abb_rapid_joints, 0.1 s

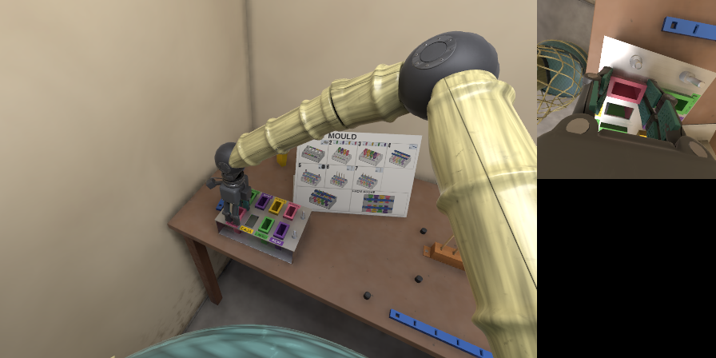R joints 110 -14 54 91 114 50 4, 576 318 104, 0 1 -100, 100 -6 0, 54. Torso joints 728. Base. Camera 125 30 779, 66 26 -71, 37 -93 0
MoveAbsJ [109.9,-13.9,53.9,91.5,113.9,50.5,3.6], vmax, fine, tool0;
g_MoveTo 54.4;
Set_torso [727.8];
Set_base [0.0,0.0,0.0];

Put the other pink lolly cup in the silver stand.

MoveAbsJ [109.8,-13.8,53.9,91.5,113.8,50.4,3.6], vmax, fine, tool0;
g_MoveTo 69.4;
